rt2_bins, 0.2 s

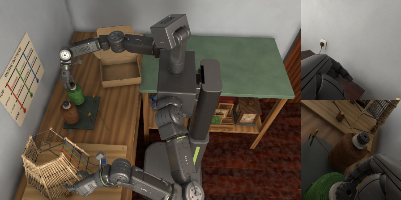R 648 -159 189, -4 -20 -98, 17 96 -20, 29, tips 13 17 105, 20 59 106, 5 59 105, -8 34 55, -18 33 50. L 414 489 426, 71 -41 -58, -53 -85 -4, 30, tips 12 -10 104, 12 -69 105, 6 -36 62, -9 -34 55, -18 -33 50. Base. Camera 104 819 1358, 5 -61 -79, -100 -7 0

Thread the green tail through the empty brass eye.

0 128 128 128 128 128 128 210 128 128 127 128 128 127 128 129 127 128 128 128 128 128 128 128 128 128 128 128 128 159 128 128 128 128 128 128 128 128 128 128 128 128 128 128 128 128 128 128
